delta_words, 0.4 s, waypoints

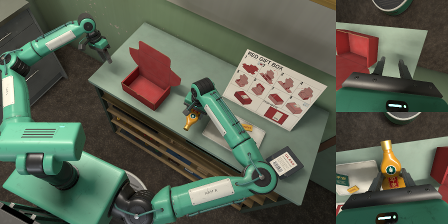R 171 937 486, 0 100 -1, -87 0 49, 55. L -270 935 787, 27 94 -20, -76 34 55, 40. Base. Camera 1060, 5 88 46, 100 -5 0

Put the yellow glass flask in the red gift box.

R left 92 up 3 away 39 ccw 26 close 13 L left 1 down 1 B500500500
